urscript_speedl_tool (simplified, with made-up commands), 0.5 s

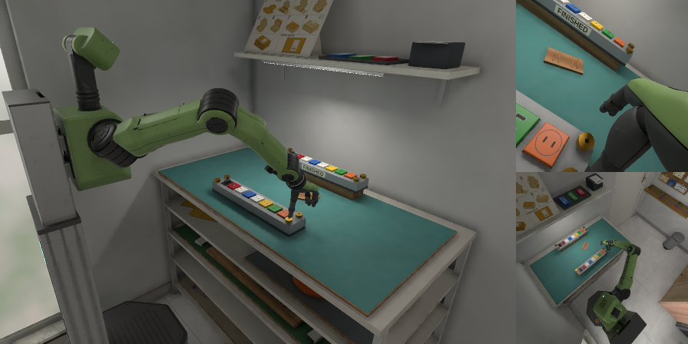R 158 565 995, -1 100 5, 73 -3 68, 96, tips 15 -10 124, 23 99 126, 6 103 125, -10 41 65. Base. Camera 1483, 1 40 92, 100 -1 0

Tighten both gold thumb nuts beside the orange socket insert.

speedl(in_tool([0.010, 0.001, 0.013, 0.03, -0.17, -0.22]), a=5)
rq_move(116)
set_thumb([0.000, 0.039, 0.001])
set_index([0.000, -0.032, 0.000])
set_middle([0.000, -0.036, 0.000])
set_ring([0.000, 0.000, 0.000])
set_base([0.000, 0.000, 0.000])
